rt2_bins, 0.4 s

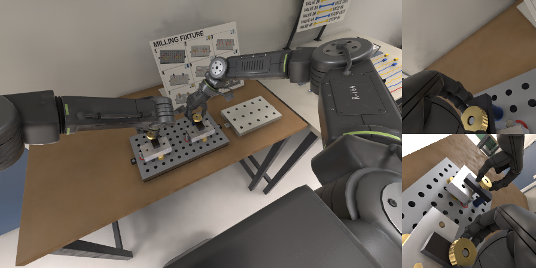R 535 -229 96, 3 -3 -100, 12 99 -2, 27, tips 12 19 104, 20 59 105, 5 58 105, -9 36 47, -18 35 42. L 534 -51 98, 1 4 -100, -92 -39 -3, 27, tips 13 -19 105, 20 -58 106, 5 -59 106, -9 -36 47, -19 -35 43. Base. Camera 121 -37 582, 55 -27 -79, -45 -89 0

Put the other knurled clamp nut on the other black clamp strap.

0 127 127 128 128 128 9 215 129 128 127 128 128 129 128 128 128 128 128 128 128 128 128 127 128 128 128 127 10 215 128 128 128 128 128 128 128 128 128 128 128 128 128 128 128 128 128 128
